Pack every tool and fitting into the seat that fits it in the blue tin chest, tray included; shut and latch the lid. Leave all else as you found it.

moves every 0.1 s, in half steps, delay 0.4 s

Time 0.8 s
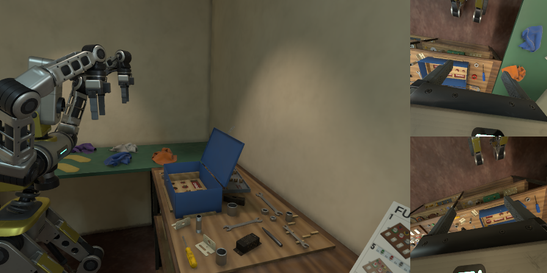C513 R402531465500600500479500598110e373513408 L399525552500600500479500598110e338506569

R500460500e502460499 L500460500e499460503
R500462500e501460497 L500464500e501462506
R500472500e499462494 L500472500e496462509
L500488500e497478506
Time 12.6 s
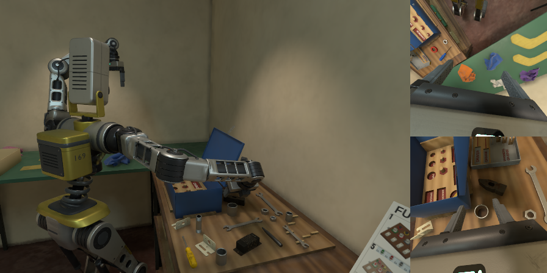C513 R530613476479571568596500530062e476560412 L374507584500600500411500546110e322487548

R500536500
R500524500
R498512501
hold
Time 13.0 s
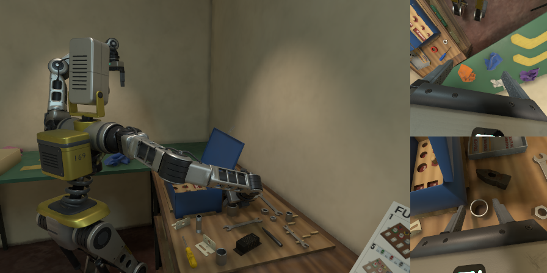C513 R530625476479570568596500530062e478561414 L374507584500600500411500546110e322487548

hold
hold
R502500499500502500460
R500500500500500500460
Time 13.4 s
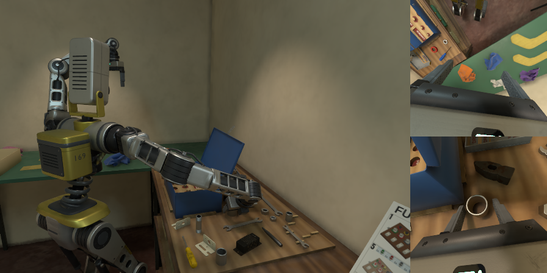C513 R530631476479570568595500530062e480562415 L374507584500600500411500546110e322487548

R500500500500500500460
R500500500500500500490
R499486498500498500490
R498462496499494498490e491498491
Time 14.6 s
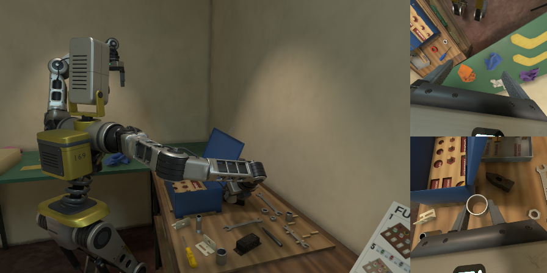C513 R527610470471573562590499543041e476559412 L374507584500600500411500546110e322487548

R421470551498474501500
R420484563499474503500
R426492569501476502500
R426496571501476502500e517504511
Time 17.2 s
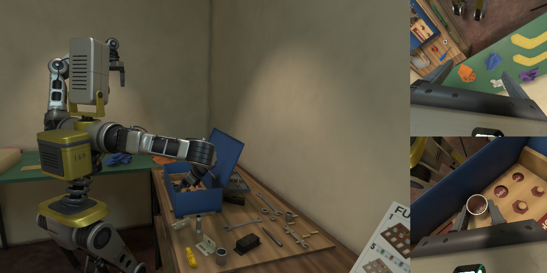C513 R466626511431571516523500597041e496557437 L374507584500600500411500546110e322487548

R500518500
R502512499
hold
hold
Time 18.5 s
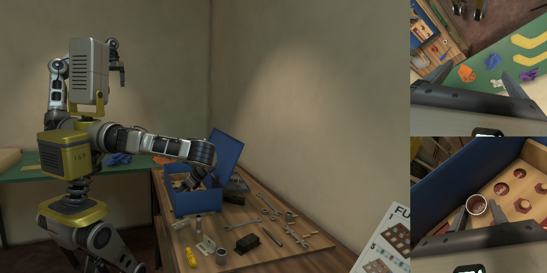C513 R466630512432571516523500597048e496558439 L374507584500600500411500546110e322487548

R516420487483528489500
R526424477483530489500e469496451
R539434466484530491500e465502451 Le500498500
R549446456486532491500
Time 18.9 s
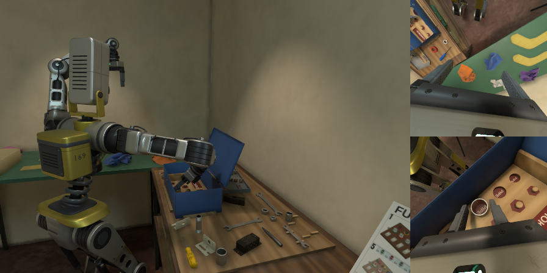C513 R467620511434573518529503596048e495557435 L374507584500600500411500546110e322487548

R554462449486532491500
R559476441486530491500
R563488439486532491500
R564496437488532490500
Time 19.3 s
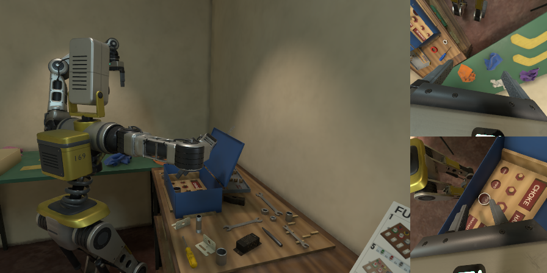C513 R474604505446581522551511585048e488555424 L374507584500600500411500546110e322487548

R564500437491532491500e463500468
R565502439491534491500e464500471
R565502439491534491500e470500477
R565502439491534491500
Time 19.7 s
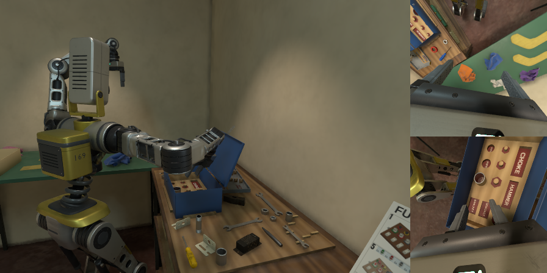C513 R489599490459587527574514566048e477553412 L374507584500600500411500546110e322487548

R566502440494534492500
R570504445494534492500
R575506449495534491500
R579506456498534492500e504500503
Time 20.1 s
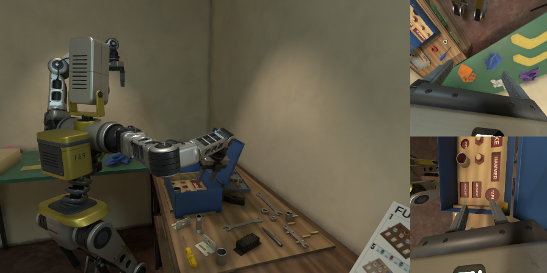C513 R502599478470591530587513547048e471554408 L374507584500600500411500546110e322487548

R582508463498536492500e514504509
R587512472498536492500e521502514
R589514480499536494500e528504519
R590514491501536493500
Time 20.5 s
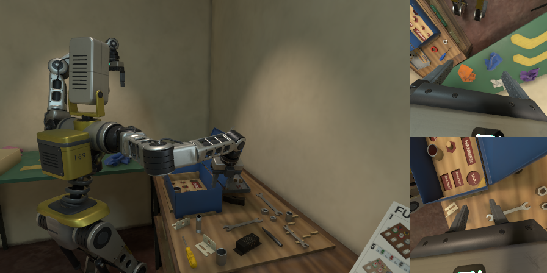C513 R517600466484593532597509522048e468552406 L374507584500600500411500546110e322487548

R592516499502534492500
R590518504502534492500
R589520510504536491500
R591520513505536493500
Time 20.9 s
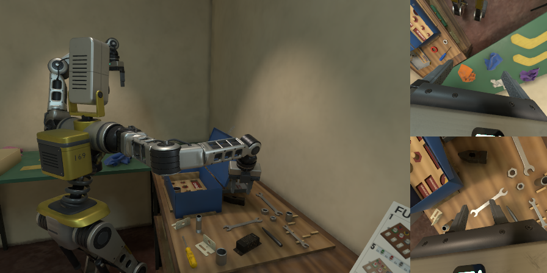C513 R539603460499594535599504491048e474553410 L374507584500600500411500546110e322487548

R592518515508534494500
R590520516508534494500
R590522516507536492500
R587526515510536493500
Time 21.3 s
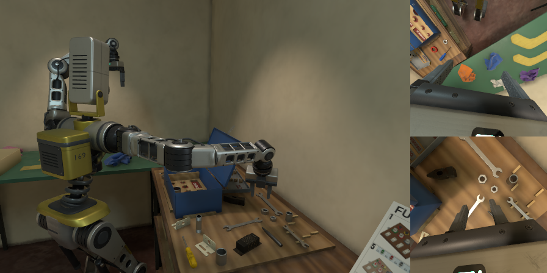C513 R557607461512593536595500468048e481553416 L374507584500600500411500546110e322487548

R575534513510530493500
R556542511508524494500
R533534507504516495500
R514516504
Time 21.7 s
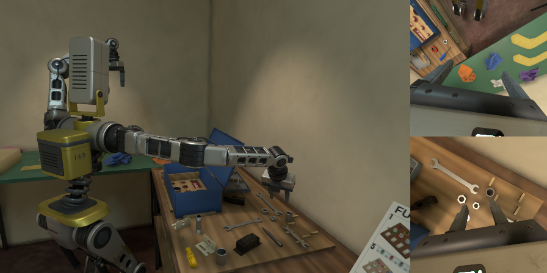C513 R576611463525590536583499444048e491555428 L374507584500600500411500546110e322487548

R503504501502500499500
hold
R501502502500500500500
hold
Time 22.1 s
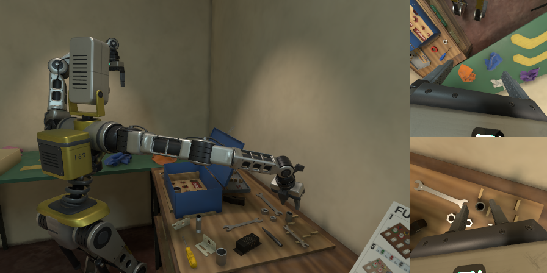C513 R587619465534587536573500432048e497557441 L374507584500600500411500546110e322487548

hold
R497516499
R497532499
R498538501
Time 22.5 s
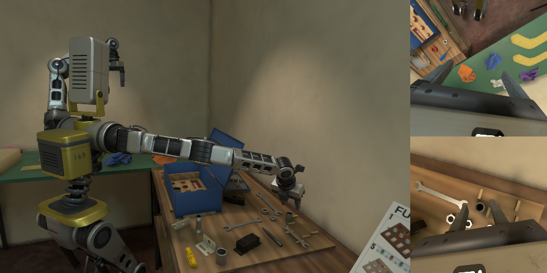C513 R587619465534587537573500432048e497557441 L374507584500600500411500546110e322487548

R500536500
R500530500
R500520500
R500510500
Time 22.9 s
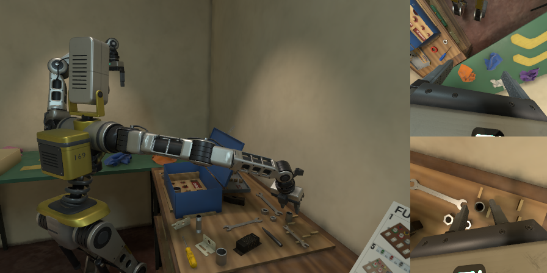C513 R587623465534587537573500432048e498558442 L374507584500600500411500546110e322487548

hold
R500500500
hold
R500500500500500500460
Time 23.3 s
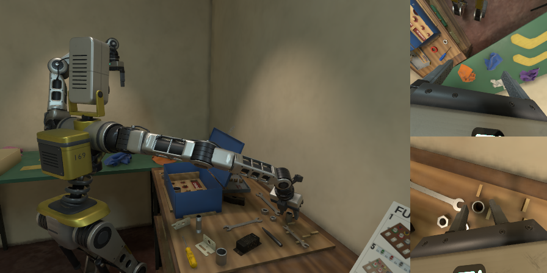C513 R586629465534587536573500432048e499561445 L374507584500600500411500546110e322487548

R500500500500500500460
R500500500500500500469
hold
R500496500
R493474499498496501500
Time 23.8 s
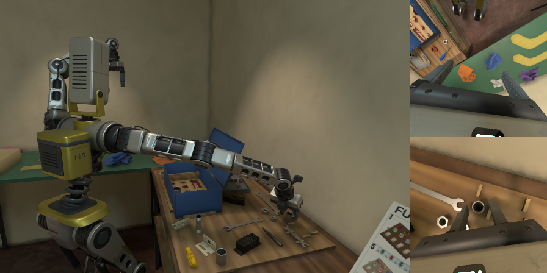C513 R586629465534587536573500432031e499561445 L374507584500600500411500546110e322487548

R481450499496490502500
R456436494495482503500
R432434491492476502500
R417438488492474502500e447488408
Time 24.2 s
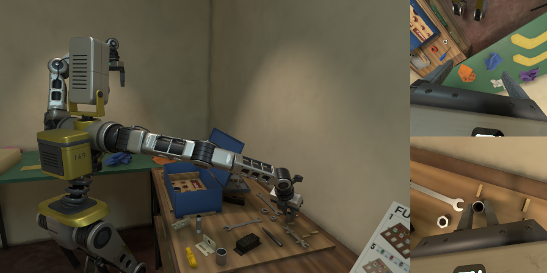C513 R586629465534587536573500432025e499561445 L374507584500600500411500546110e322487548

R408446488492472502500e442494420
R405454487493470504500e441494432
R402458486493470504500
R399458488493470504500
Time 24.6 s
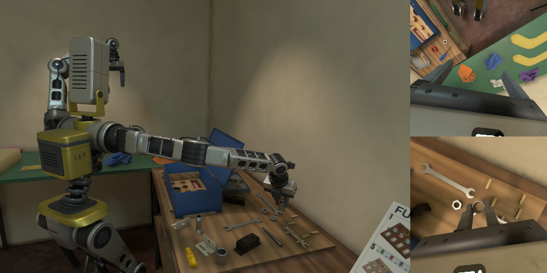C513 R575615464528589536582497443025e492555430 L374507584500600500411500546110e322487548

R398460491494470506500
R398464500494470506500
R397466511496470505500e455492470
R398470525497468506500e460496476
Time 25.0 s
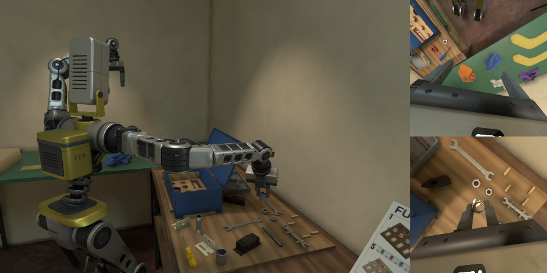C513 R554605461519592535593495463025e479553414 L374507584500600500411500546110e322487548

R402474538497468506500e471494484
R408480553497470506500e487496493
R412486565498470505500e500498500
R418494573500468504500e513500507
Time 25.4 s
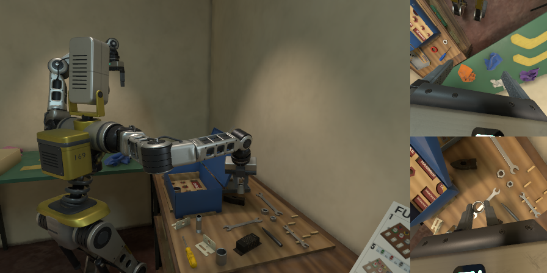C513 R529596462508594534599496487025e465550404 L374507584500600500411500546110e322487548

R427496580500468504500e529500516
R431498584501470506500e544502528
R434500585501470506500
R434500585500470504500
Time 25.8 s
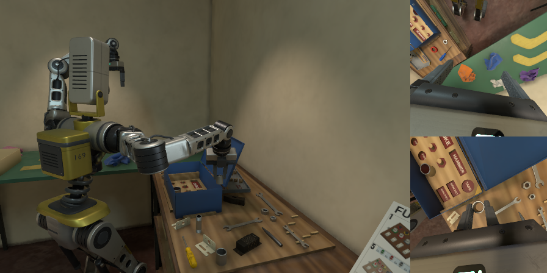C513 R511592475498594533599498510025e464550404 L374507584500600500411500546110e322487548

R433500583502470504500
R433500583503472505500
R436498584505472504500
R436500584505470504500
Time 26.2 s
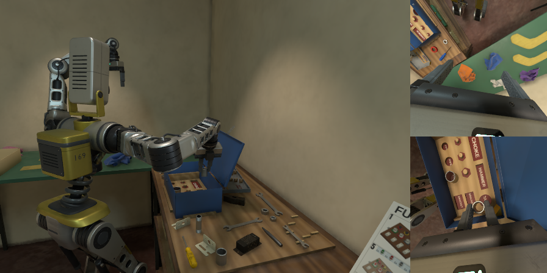C513 R498592492489594531595502530025e472550409 L374507584500600500411500546110e322487548

R436500584505470504500
R435502582505472504500
R435506582507472505500
R438520580507472505500
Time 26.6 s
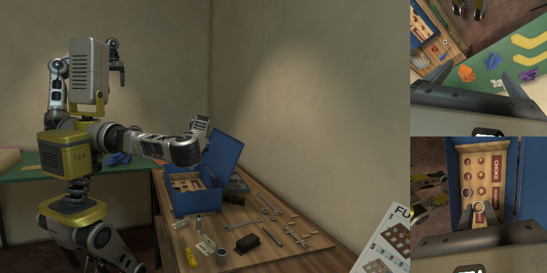C513 R481592513478593529585504553025e489552425 L374507584500600500411500546110e322487548

R442538574507472505500
R451560562507472505500e519520569
R461576550509472504500
R474588532510474506500
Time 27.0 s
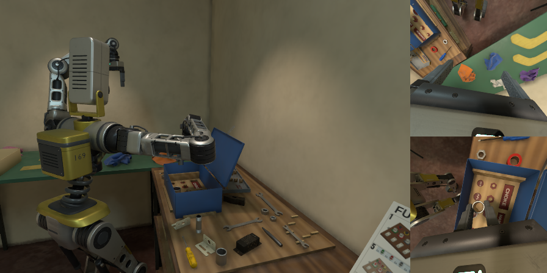C513 R469593529470591527573504569025e497555441 L374507584500600500411500546110e322487548

R485596515510476506500
R496584505506484503500
R500564500503492501500
R502534499
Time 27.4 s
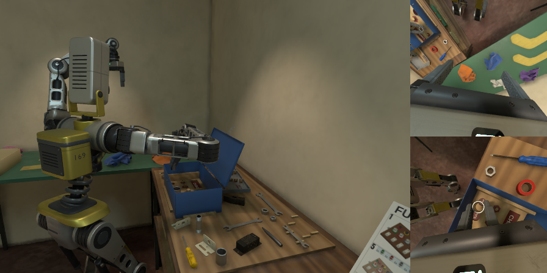C513 R458608541460588524556502583025e502560458 L374507584500600500411500546110e322487548

R502510499
hold
hold
R502500499
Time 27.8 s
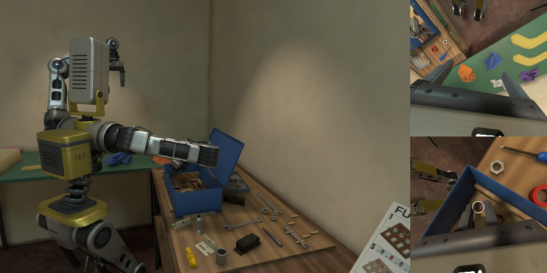C513 R457624543455586523547500588025e502567461 L374507584500600500411500546110e322487548

R502502499
R502508499
R500512500
R500516500
R499520498
hold
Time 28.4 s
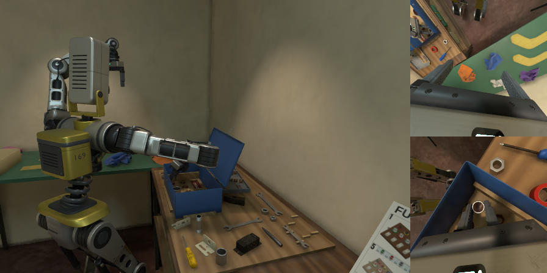C513 R457625543456587523547500588025e502567461 L374507584500600500411500546110e322487548

R500504500
hold
hold
R500502500499500498512
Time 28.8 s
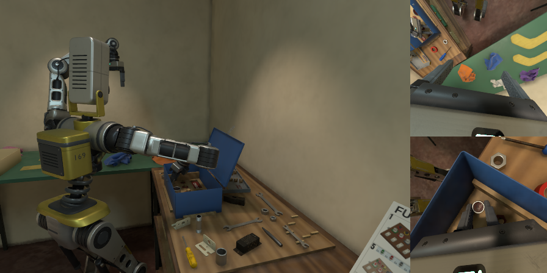C513 R457628543456586523547500588026e501568461 L374507584500600500411500546110e322487548

hold
hold
hold
R503486496
R507460492498504501500
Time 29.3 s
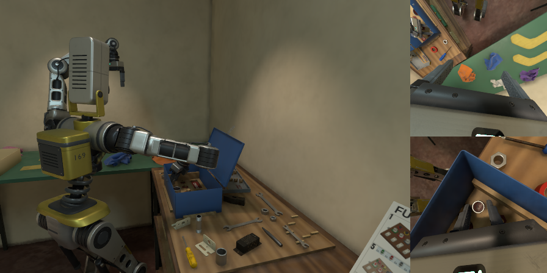C513 R457629542456587523547500588038e501568462 L374507584500600500411500546110e322487548

R519442476495508498500
R536438452490514498500
R549446434487516498500
R556454425486516496500
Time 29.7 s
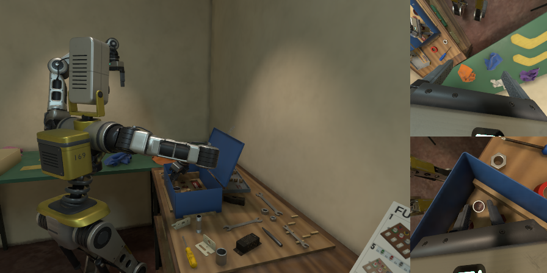C513 R457626542456587523547500588038e501567461 L374507584500600500411500546110e322487548

R558462422488518495500
R562468420489518497500
R561470418487516498500
R562470420486518496500e464478436
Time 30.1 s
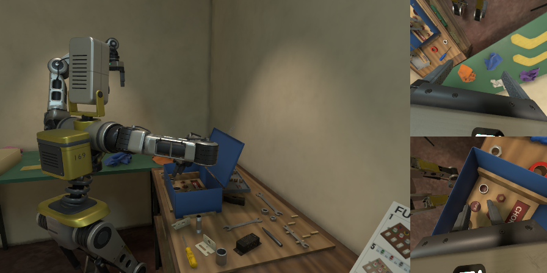C513 R468612528461590521558506581038e499558446 L374507584500600500411500546110e322487548

R562472420488518495500e459484436
R562472417488518495500
R562470417488518495500
R562470420488518495500
